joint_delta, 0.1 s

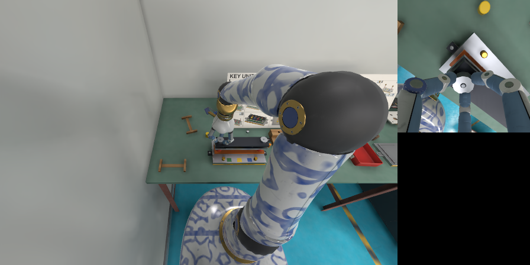R joints 7 8 17 121 -3 51 87, 411 52 130, -1 -1 -100, 25 -97 0, 25, tips 0 -21 146, 17 11 146, -16 12 146. Torso joints 520. Base. Camera 16 151 687, 61 0 -79, 0 -100 0

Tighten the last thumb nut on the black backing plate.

R470495467503510501795485t500511495i483493492m513489492 B500500500
